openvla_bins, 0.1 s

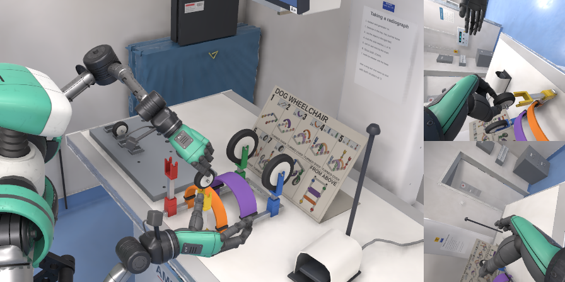R 26 148 1143, 43 -54 72, 88 43 -20, 96, tips 15 -12 123, 21 106 124, 4 106 125, -13 107 122, -28 104 102. L -21 77 1402, 42 54 73, -58 -45 68, 6, tips 15 -32 124, 16 -61 126, 6 -45 63, -10 -42 56, -22 -41 51. Base. Camera 1066, 5 -85 -52

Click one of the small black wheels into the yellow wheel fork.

128 128 128 128 128 128 255 128 128 128 128 128 128 128 128 128 128 128 128 128 128 128 128 130 130 128 128 127 0 128 128 128 128 128 128 128 128 128 128 128 128 128 128 128 128 128 128
